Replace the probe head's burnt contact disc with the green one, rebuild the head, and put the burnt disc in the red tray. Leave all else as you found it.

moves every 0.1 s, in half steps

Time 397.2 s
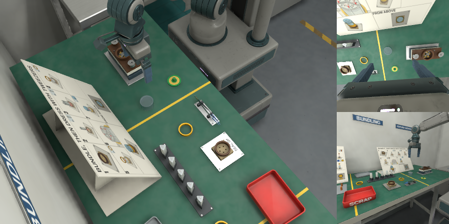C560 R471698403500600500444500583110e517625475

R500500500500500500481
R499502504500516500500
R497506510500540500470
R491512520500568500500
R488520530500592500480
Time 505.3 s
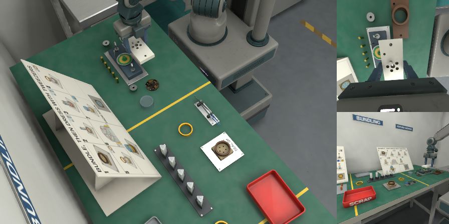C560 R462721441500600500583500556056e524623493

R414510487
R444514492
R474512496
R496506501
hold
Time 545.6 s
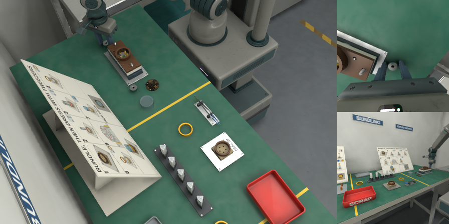C560 R432739462500600500410500544035e502629473

R500500500500500500485
hold
R500500500
hold
R500496500500496500494
R500480500500472500500
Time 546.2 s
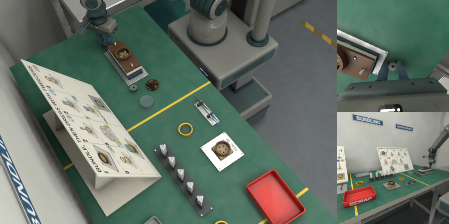C560 R432739462500600500409500540025e502629473

R501462498500442500500
R503444497500416500500
R506436494500398500500
R514434488500390500500
R524440478500388500500
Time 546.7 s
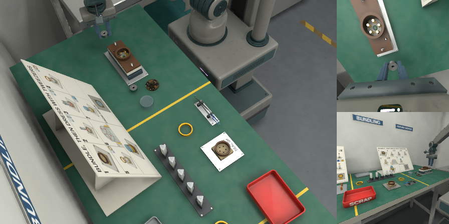C560 R435723460500600500410500456025e509626481

R533462469500388500500
R540486462501386498500
R536504467501386498500
R528512478500394500500
R514512488500430500500
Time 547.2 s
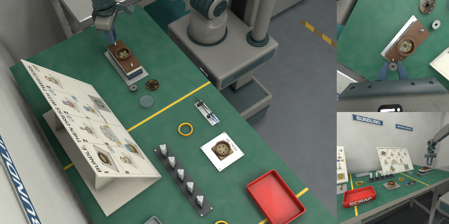C560 R444722452500600500490500401025e515624485

R506508496500470500500
R500504500498492499500
hold
R500500500500500500500
R500500500
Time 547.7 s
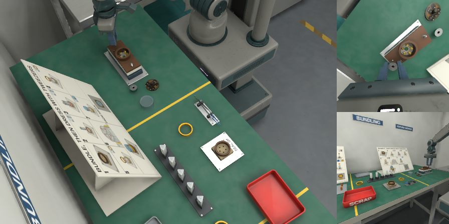C560 R444722452500600500497500400025e515624485

hold
R500502500
R502506501
R502508501
R500508500
R500508500
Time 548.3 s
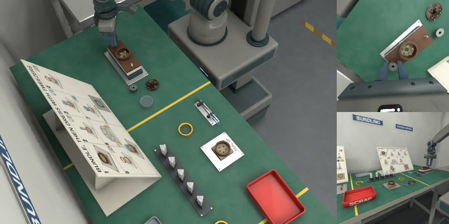C560 R444724452500600500497500400025e514624484

R498510499
R498510499
R500508500
hold
hold
